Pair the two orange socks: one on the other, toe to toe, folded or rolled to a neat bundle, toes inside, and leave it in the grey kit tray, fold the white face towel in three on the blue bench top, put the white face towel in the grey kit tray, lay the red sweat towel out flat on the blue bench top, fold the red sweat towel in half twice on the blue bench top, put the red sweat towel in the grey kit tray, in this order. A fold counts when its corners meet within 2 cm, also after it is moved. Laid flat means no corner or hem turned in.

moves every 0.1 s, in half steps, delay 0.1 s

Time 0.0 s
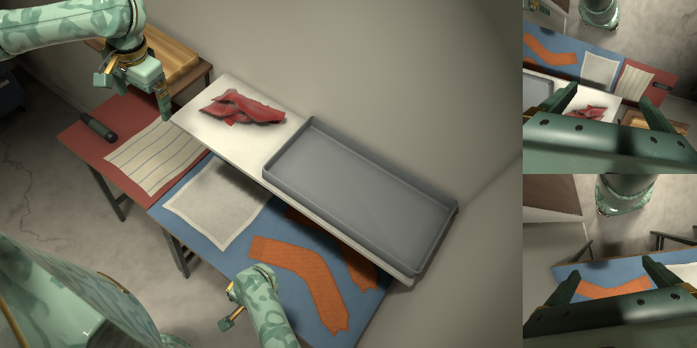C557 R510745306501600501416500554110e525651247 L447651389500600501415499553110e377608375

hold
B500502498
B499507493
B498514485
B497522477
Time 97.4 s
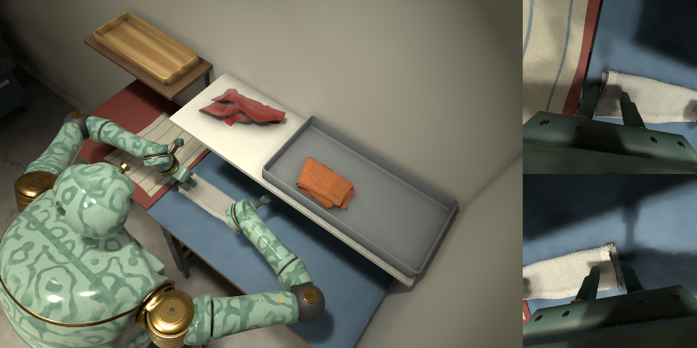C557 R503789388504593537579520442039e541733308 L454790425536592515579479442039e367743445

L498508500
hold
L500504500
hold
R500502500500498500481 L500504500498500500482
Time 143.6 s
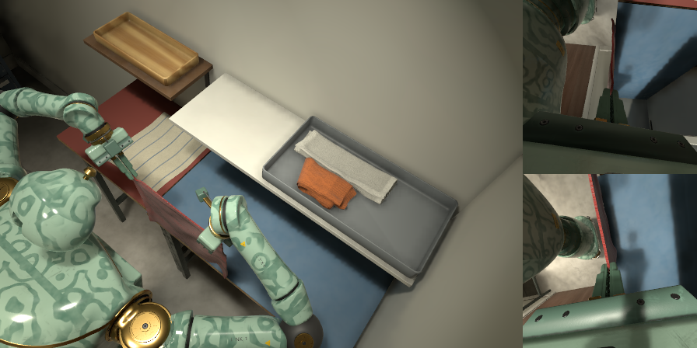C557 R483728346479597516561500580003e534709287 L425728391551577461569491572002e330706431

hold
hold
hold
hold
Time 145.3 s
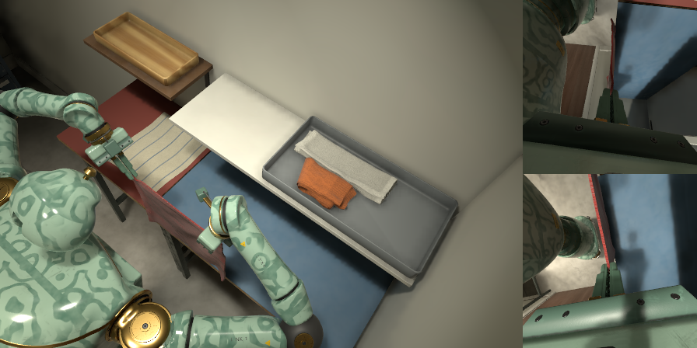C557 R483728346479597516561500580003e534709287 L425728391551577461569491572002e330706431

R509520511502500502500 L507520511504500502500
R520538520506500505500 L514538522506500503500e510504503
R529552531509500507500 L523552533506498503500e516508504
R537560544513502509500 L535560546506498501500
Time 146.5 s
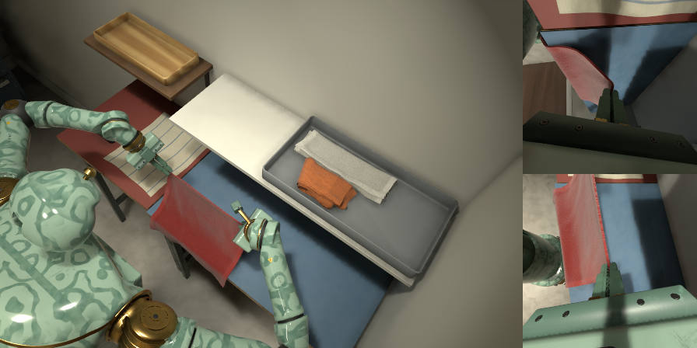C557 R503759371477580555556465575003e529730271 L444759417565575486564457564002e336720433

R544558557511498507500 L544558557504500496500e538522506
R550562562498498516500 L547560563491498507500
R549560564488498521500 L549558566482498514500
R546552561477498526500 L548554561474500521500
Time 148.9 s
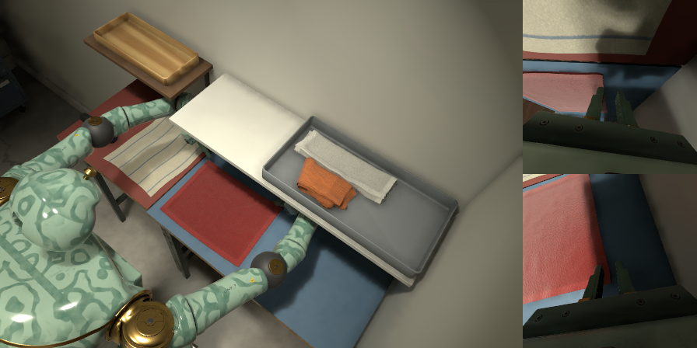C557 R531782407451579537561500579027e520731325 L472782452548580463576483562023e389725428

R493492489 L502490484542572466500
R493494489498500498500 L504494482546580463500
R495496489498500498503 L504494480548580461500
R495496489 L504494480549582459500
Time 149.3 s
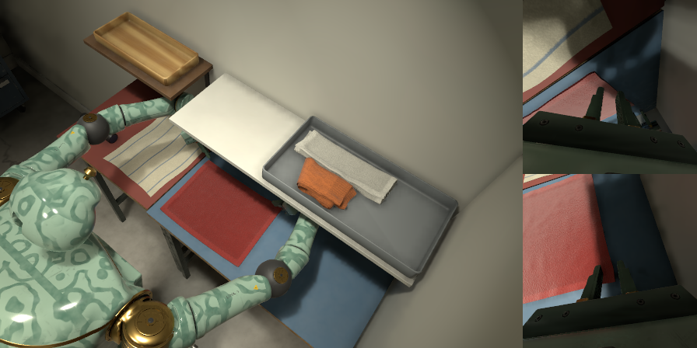C557 R530780405453580536561500579030e522731321 L473780449548580463587450505023e386725429

R493496489498500500500 L502494482548582461503
R495498491 L502498486548582461500
R496500496 L501500492547580459500
R498500498500500498500 L500502496547580457500
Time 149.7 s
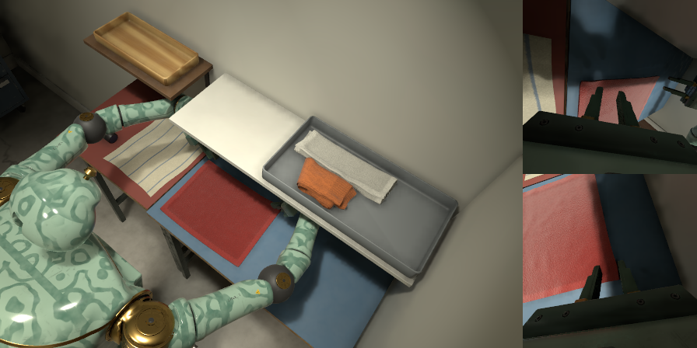C557 R529780403453581535561501579030e523732319 L473780445548580464544442432026e384726430

R498502498 L500504498547580457503
L500504498549582457500
R500502498 L500504498549582457500
R500502500 L500504498545576459500
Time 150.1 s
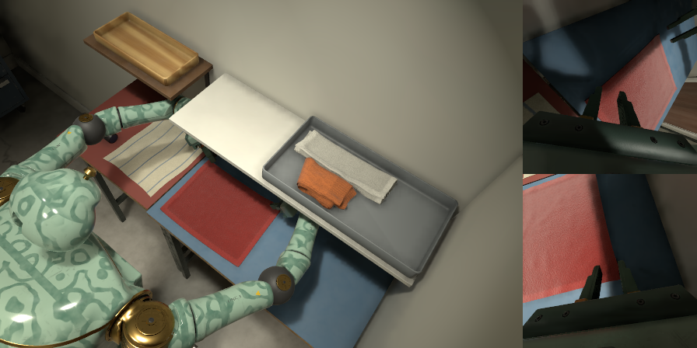C557 R528781403454581536561500579030e523732318 L474780445550578463486465408029e384727430

R500502500 L498504500540566464500
L498502500531550473500
R498500498 L500500500518530484500
L500500498509514493500
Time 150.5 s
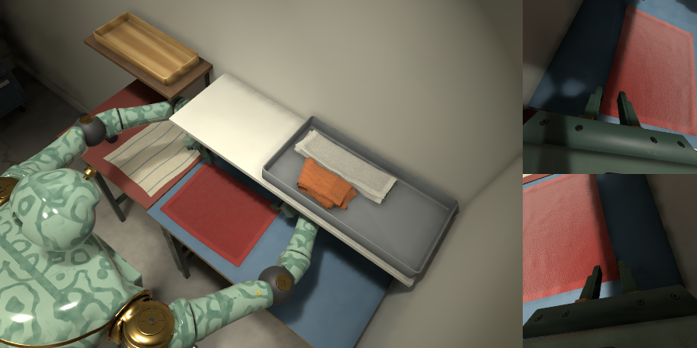C557 R528781403454581536561500579030e523732319 L474781445551577461441498419029e384728429

hold
hold
R500500500 L498500500
R498510502500498500500 L496510500
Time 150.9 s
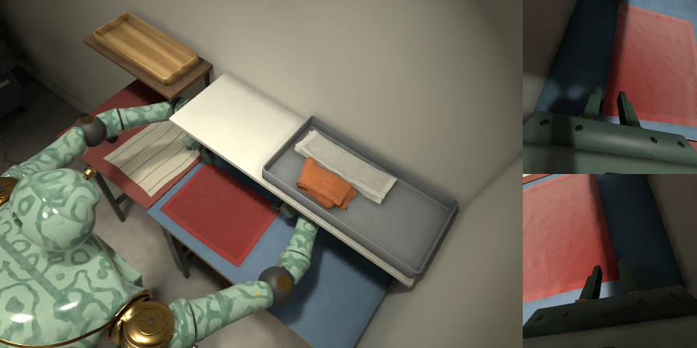C557 R529782403454581536561500579030e523732319 L474782445551577461439500420029e384728429

R496522504500496500500 L492522499500498500500
R495534506500496500500 L490532499500496500500
R496536504500496500500 L490536499500496498500
R498528502 L492528497
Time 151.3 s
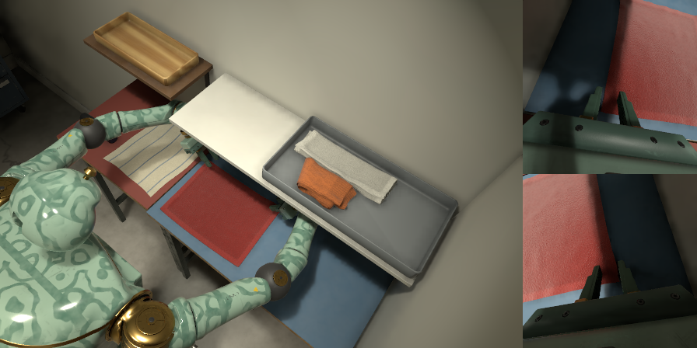C557 R528788404452581534558500581030e520734322 L472788445552577462441500419029e382732429

R500514500 L496516498500498500500
R498504500
R500504500500500500500 L500504500
R500504500
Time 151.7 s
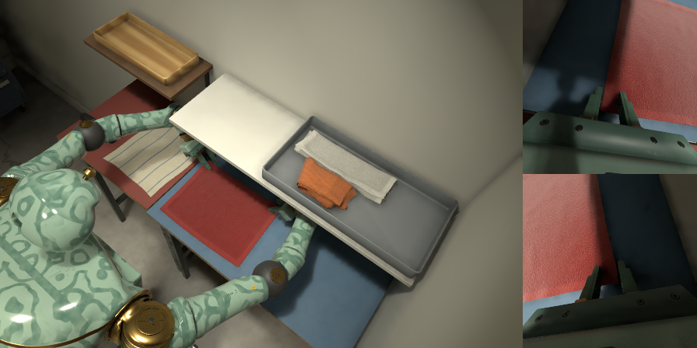C557 R528790404452581534558500581030e519735324 L471790445553576463442500419029e382733429

hold
R498504498500500500485 L498502498500500500486
R496504496 L497502494
R493504491500500498491 L493502491500500500478
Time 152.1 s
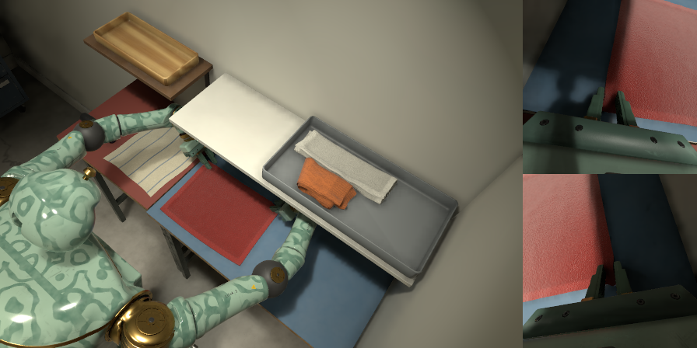C557 R528790404452581534558500581015e519735323 L471790445553576462442500419015e381733429

R491504487500500498493 L491504489
R491506487 L491504487
R493506491500500500495 L495504489
L498506496
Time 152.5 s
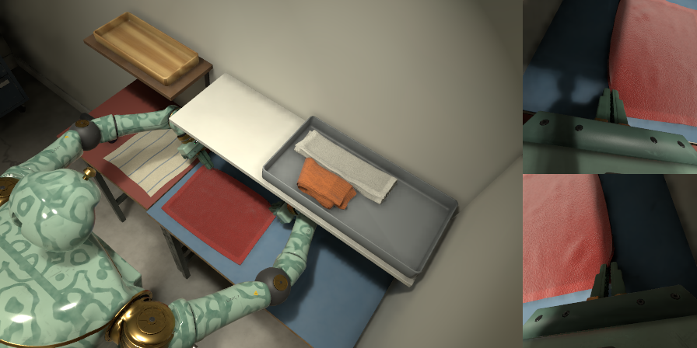C557 R526790402452581535558499581003e521736319 L470790442553576462442500419003e378734430

hold
hold
R497496494 L497496494
R493484487 L491484487502500500500
R484470478502500498500 L486468478504500500500
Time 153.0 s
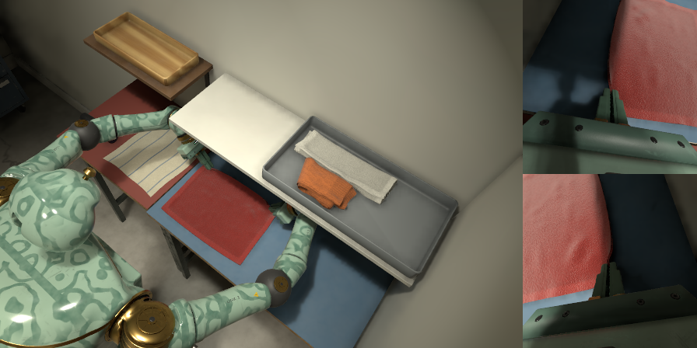C557 R526789401452581534558500581003e522736316 L469790442553576462442500419003e376733431

R479458468504500496500 L477456467506502499500
R472456457507500495500 L470456459508502497500
R465460450507500495500 L465462452509500495500
R462466444509500493500 L462468446509500493500
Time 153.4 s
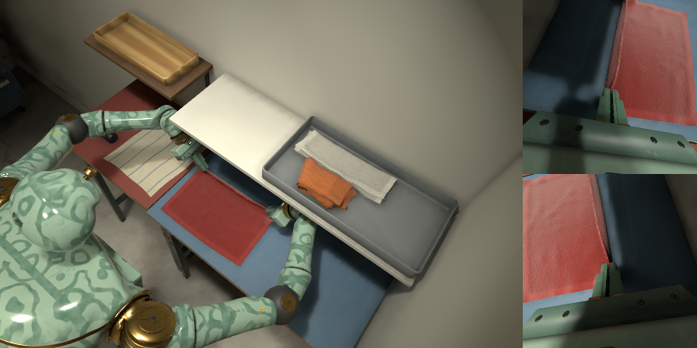C557 R521781394455581538558495581003e528736301 L464781434554577467442506419003e364729434

R458470439513500493500 L458472441511502491500
R455480435513500493500 L457482437511502491500
R455490433513500493500 L455490437511500491500
R457498437511498493500 L456500439511500493500
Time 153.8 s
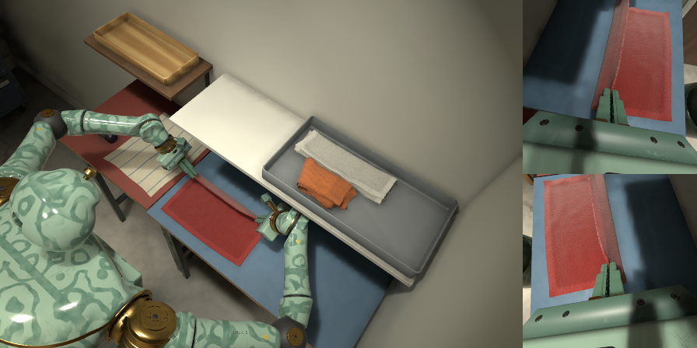C557 R510776379461580546558483580003e529735282 L454776420560576474443518420003e350728434

R460504441511498493500 L462506444511502493500
R471506455509500495500 L472506459507502495500
R481504472504500496500 L481504474504500496500
R491502487 L489502487
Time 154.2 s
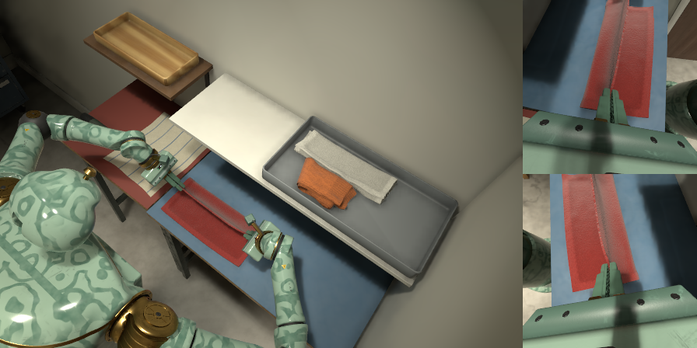C557 R504777370464578550557476579003e528733269 L449777411562575478443524422003e342729432

R496500496
hold
hold
hold
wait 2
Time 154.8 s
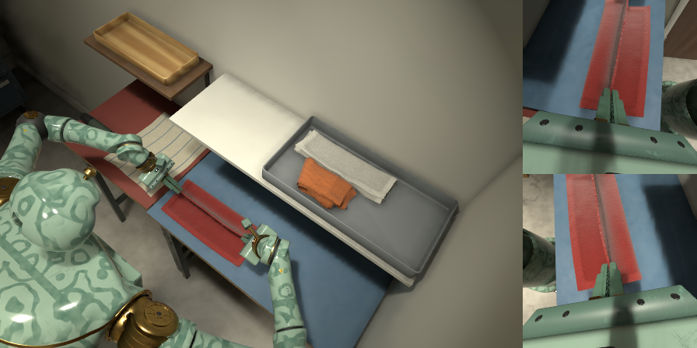C557 R503777369464579550557476579003e528733269 L448777410563575478443525422003e342729432

R497502494502500498500 L497502494502500498500
R492508485504500498500 L489508487
R483514472506500497500 L482514478504500496500
R478518463509500495500 L477518469507500495500
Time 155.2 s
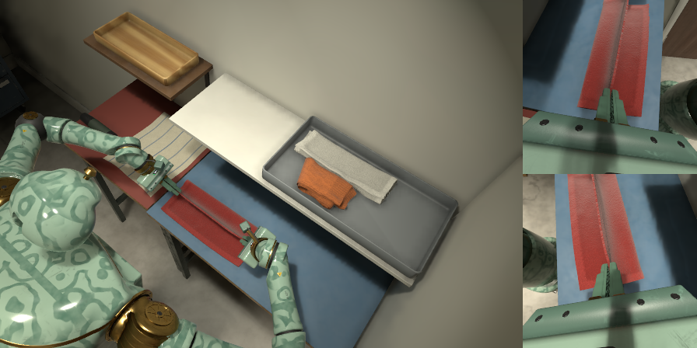C557 R501779366465578552556473578003e527732265 L446779407564574480443527422003e340730431

R474522459509500495500 L472522465509500495500
R472524459509500495500 L472524463509500495500
R474522463507500495500 L475522467507500495500
R479518468504500496500 L479518472505500494500
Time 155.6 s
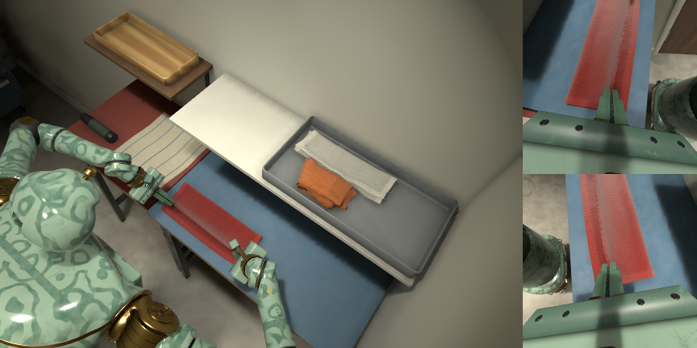C557 R496784357468575557555466576003e525729256 L440784400567573484445534424003e335734429

R488514479504500498500 L486514480
R493510487502500498513 L491510489502500498513
hold
L498500500
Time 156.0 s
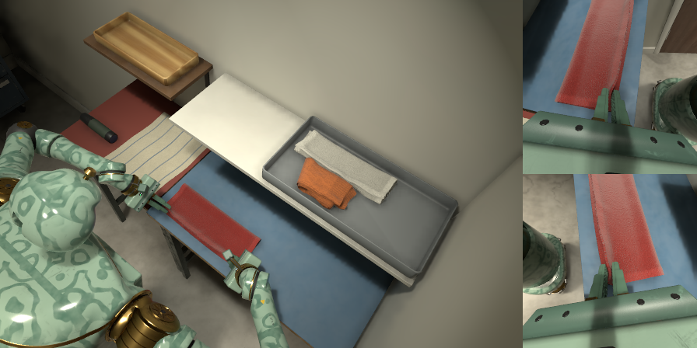C557 R494786354469575558555464576016e524727253 L438787397568572485445536425016e333736427

hold
R498500498 L498498498
R495500493 L495498493
R491498487 L491498487
R484498476 L484498478
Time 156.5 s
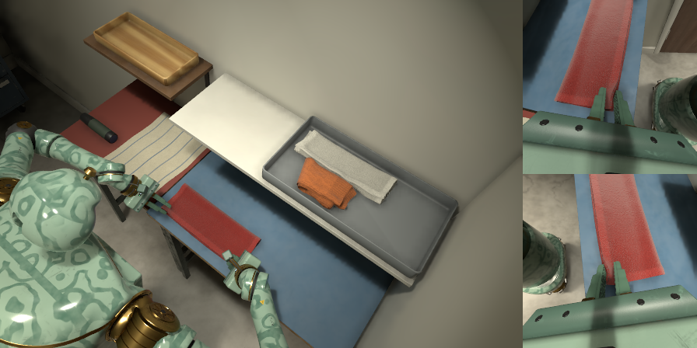C557 R493786353469575558555464576016e524727252 L438786396568572485445536425016e332736427

R479496472498498498507 L477498471500498502500
R480488480495496489500 L472488481503498506500
R484480496488492479516 L470478499505498511500
R492470521482486466500 L469468525508498515500e491456511
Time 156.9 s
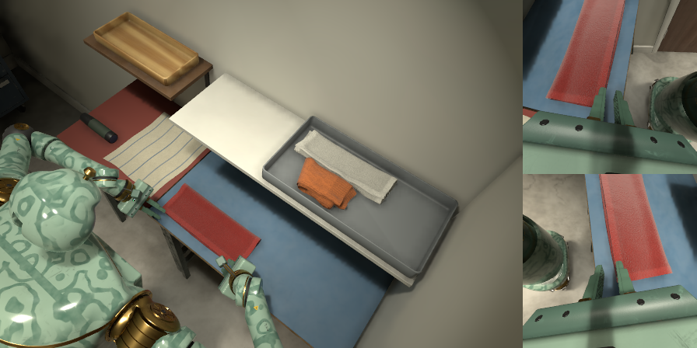C557 R489785348472578556551463578036e524725251 L433785392566574487445536425016e330735426

R495464542478480457503 L467460547510498519509
R484468557481474456500 L458462558507496525500
R463474564483468456500 L445470562503496528518
R446486571486464460500 L435478565499496528500
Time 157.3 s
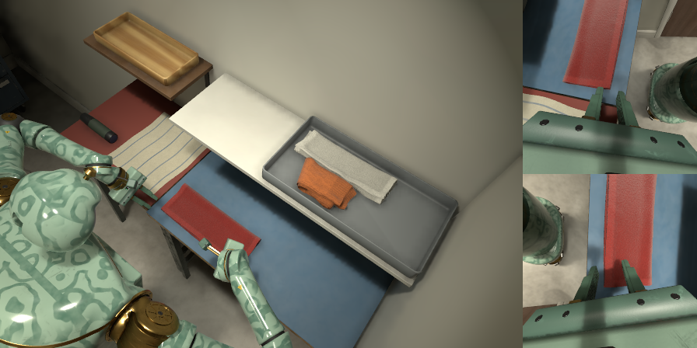C557 R486778358490591541526462589042e528737278 L424777402554584493442531425033e325723428

R436494574488460462500 L428482567497496530510
R432498573488458464500e483460675 L429486565497498530500
R432496573490458465500e471426672 L429486565497498530510
R432496573490458465500e455410660 L426486566497496530500
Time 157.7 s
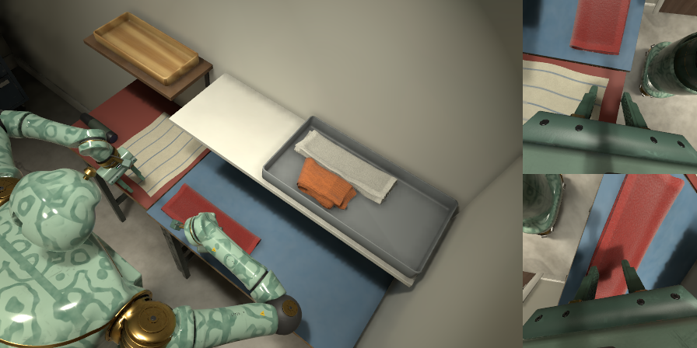C557 R473777374506595532488469594042e525730316 L409773416535593492439517423053e317716424

R434498571490458467500e434408644 L429486563497496530506
R436500572489458471500e420414622 L440486552499496526500
R436506568486456476500e417442598 L456490539500498520500
R439510564484454480500e419472576 L473494525499500512500
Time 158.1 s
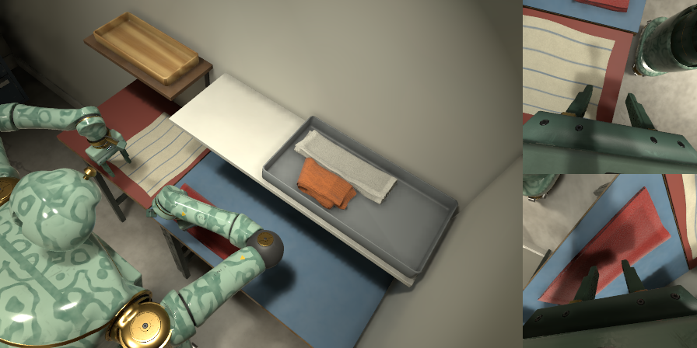C557 R459777390520594528453484587042e508712344 L395770428516598491439503421060e314713423

R441516560481454486500e423492562 L489498513499500506500
R444516554481456488500e426498550
R450516549483458490500
R462512536487468495500
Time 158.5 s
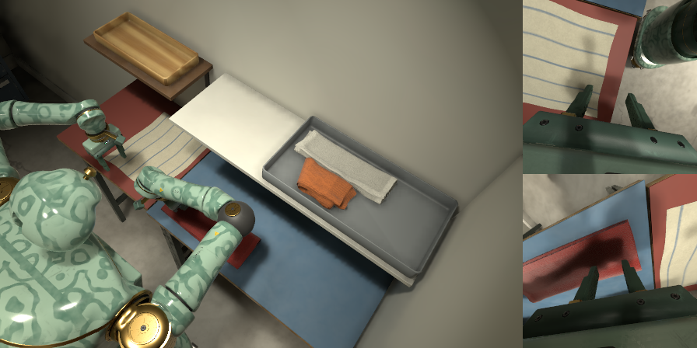C557 R445781404524595521424505564042e491711355 L392770431512599490439500421060e315712423

R476508521492480497500 L498500498
R487502511
R494500503500496500500
hold
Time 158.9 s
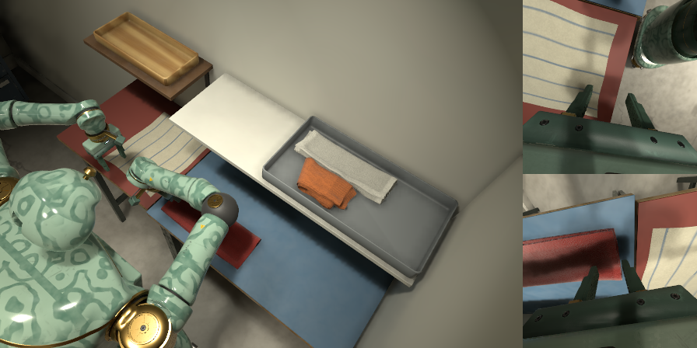C557 R442782407524595520418509556042e486711358 L392770431512599491439500421060e314712423

hold
R498508496
R495520491
R491530491
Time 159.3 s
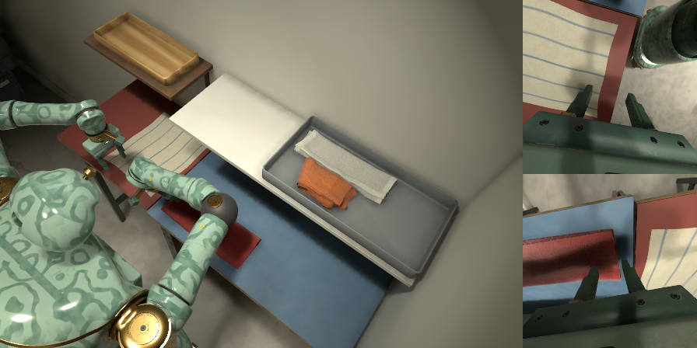C557 R442784407524595520418508556042e486712358 L392770431512599491439500421060e314712423

R491534491498502502500
R495526493
R496514498500500500500
R498506500
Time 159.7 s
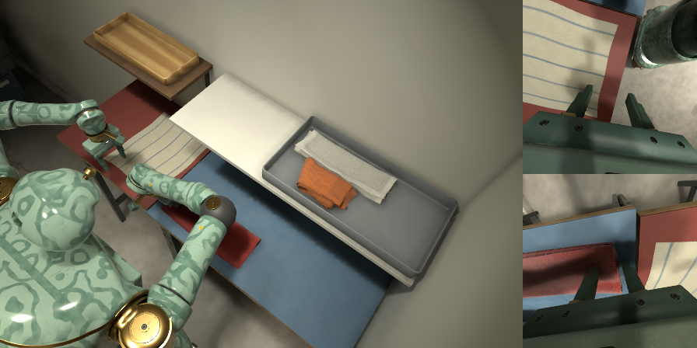C557 R440790406523595519418509557042e485716358 L392770431512599491439500421060e314712423

hold
hold
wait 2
R502502498500500500479
R507504495
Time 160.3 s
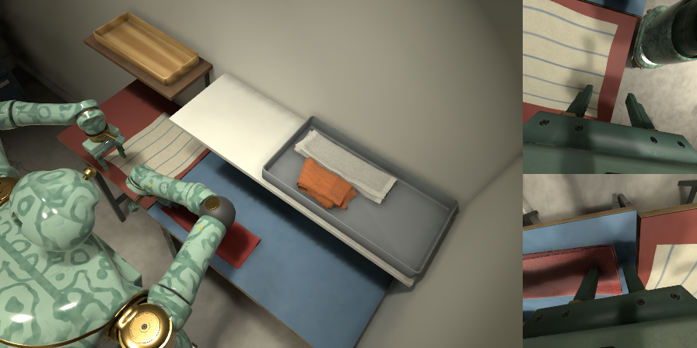C557 R440791405523595519418509557038e485716358 L392770431512599491439500421060e314712423

R513502491500500500462
R517504488
R517506488
R511504491
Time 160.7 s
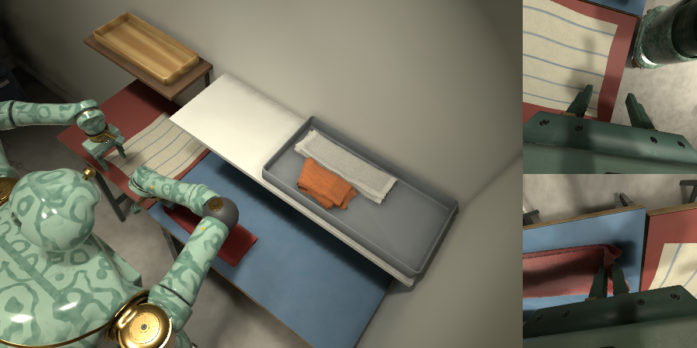C557 R443790404523595519418509556010e488715357 L392770431512599491439500421060e314712423

hold
R504504498
hold
hold
R506488497502500502500
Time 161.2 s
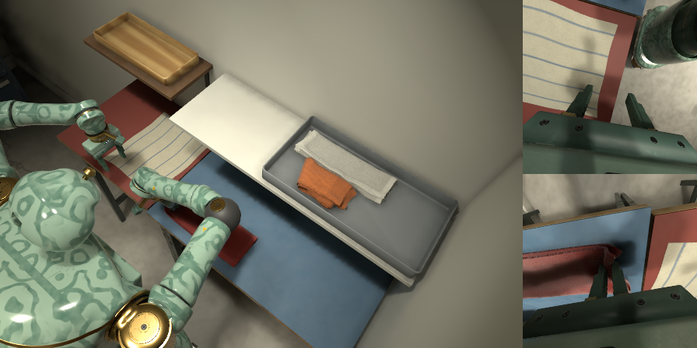C557 R443790403523595519418509556010e488715357 L392770430512599491439500421060e314712423

R513476491504500504500
R522460486503500506500
R528448479505500509500
R537446474509500511500
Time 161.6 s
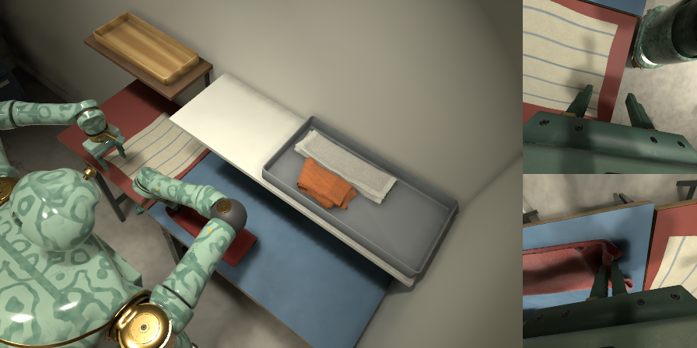C557 R447784401520596522418504556008e497710352 L392770431512599490439500421060e314712423

R546452467511500513500
R554460462510502517500
R563468457512502519500e590508409
R567474453514500520500
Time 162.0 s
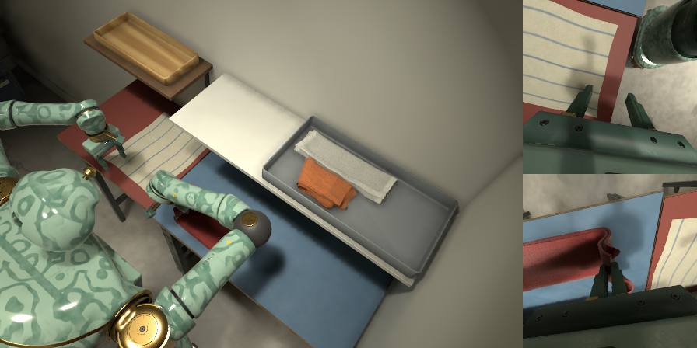C557 R457774394509595529418490557008e515708337 L392770431512599490439500421060e314712423

R567478453514500520500
R565488453514500522500
R566500451514500522500
R568506451514500522500
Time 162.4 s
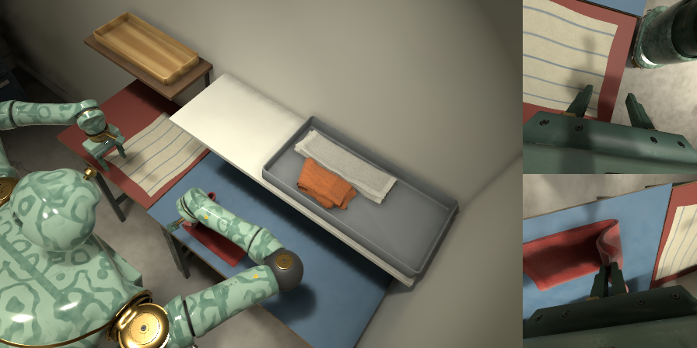C557 R472771383494592540421471554008e530713310 L392770431512599490439500421060e314712423

R563510455514500520500
R548510465512502515500
R533506477507502509500
R517502488504500504500
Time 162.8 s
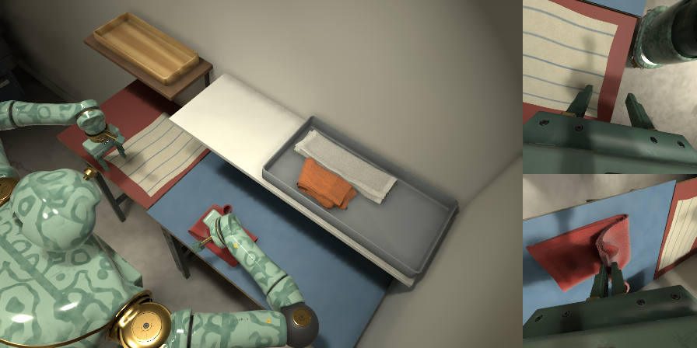C557 R485772374482586548426456551007e533717288 L392770430512599491439500421060e314712423

hold
R500500500
hold
hold
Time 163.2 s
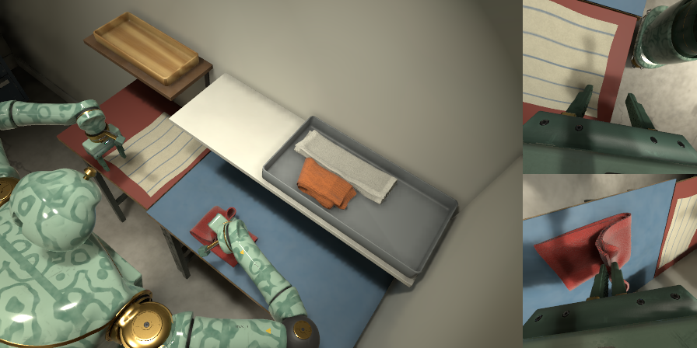C557 R485773374481585549426455551007e533717286 L392770431512599491439500421060e314712423

R505504494502500502500
R509510489506500505500
R518518480509502509500
R525526473511502513500
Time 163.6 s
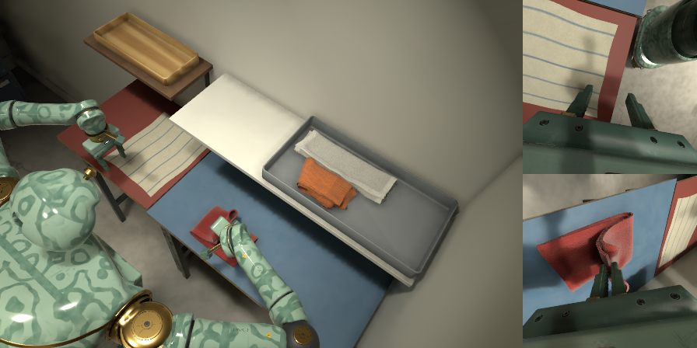C557 R488776371478582553429449549007e533719280 L392770431512599491439500421060e314712423

R530532469512500515500
R530532467512500515500
R527528471511500513500
R522522478509500509500
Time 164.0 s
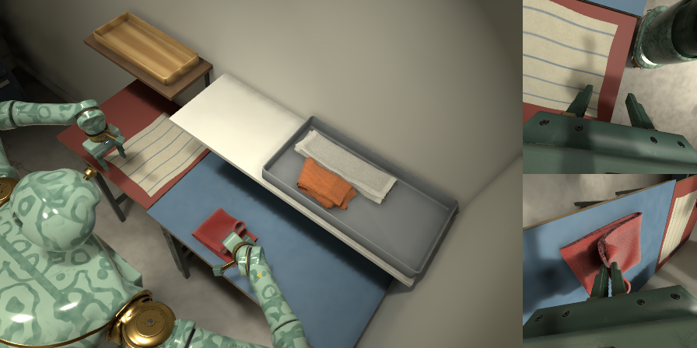C557 R495782365469575559435438544007e531721267 L392770430512599491439500421060e314712423

R516516486505500507500
R511510491504500504513
R505504494
hold
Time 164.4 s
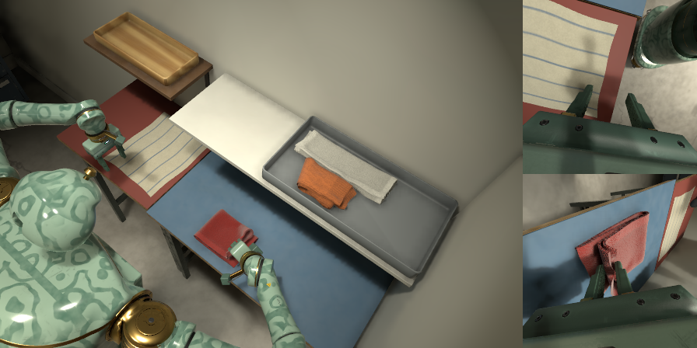C557 R497784363468572561436436542020e529721263 L392770431512599491439500421060e314712423

hold
R500498500
R507498495
R515498490
R526498481
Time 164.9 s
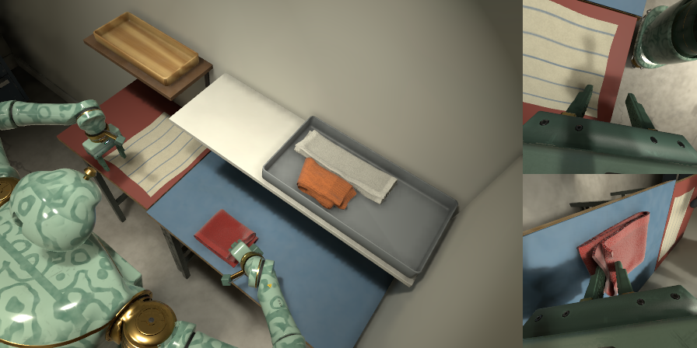C557 R498784362468572561436436542020e529720262 L392770431512599491439500421060e314712423

R535498472
R535496470496500498500
R533494473492498495514
R522490484481494488500
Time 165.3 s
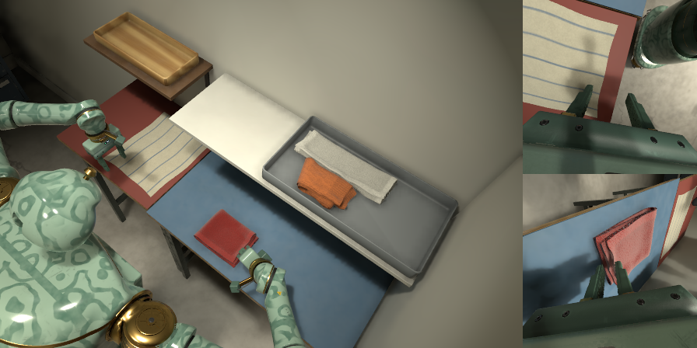C557 R506783356469575559435438544023e527718256 L392770430512599491439500421060e314712423

R508488497468492480526
R495486508458492475500
R486484515455492471500e528484596
R476486521466494476503
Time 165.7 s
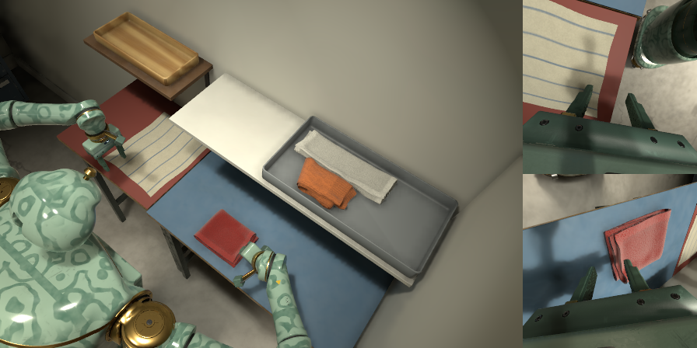C557 R506781357480592534424464553049e532716269 L392770431512599491439500421060e314712423

R469488525479496486500
R470496521488498495500
R478498516496498498500
R487498509
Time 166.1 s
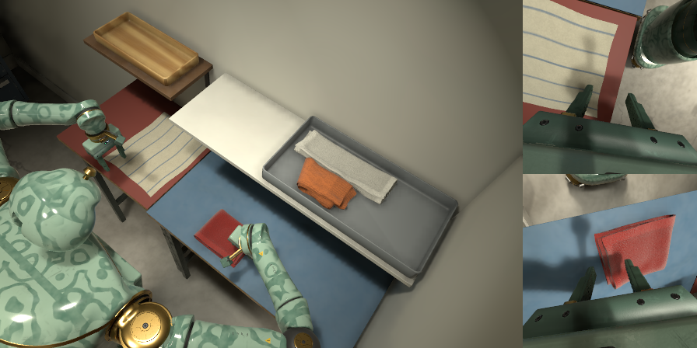C557 R500780361486596524421474555052e533715282 L392770431512599491439500421060e314712423

hold
hold
R500500498
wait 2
R498512498500502500500
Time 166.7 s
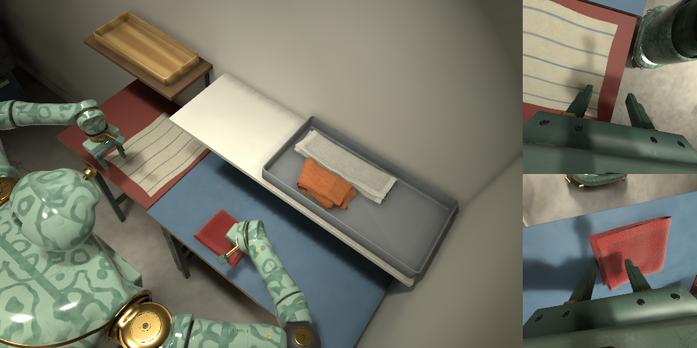C557 R499780362486596524420474555052e533715282 L392770431512599491439500421060e314712423

R496524498500504500500
R496534498500506500500
R496540496500506500500
R498530496
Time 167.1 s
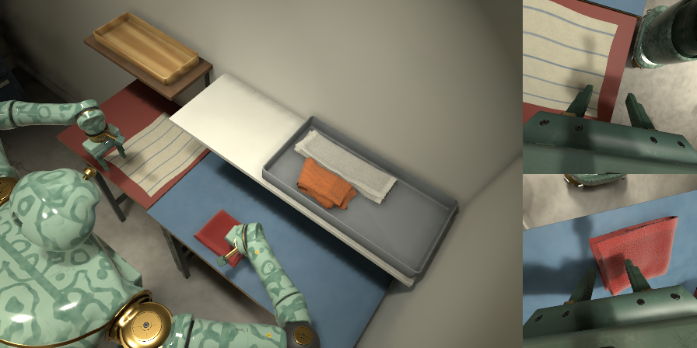C557 R499786362486596525422474557052e533718283 L392770431512599491439500421060e314712423

R498516498
R498506500
hold
hold
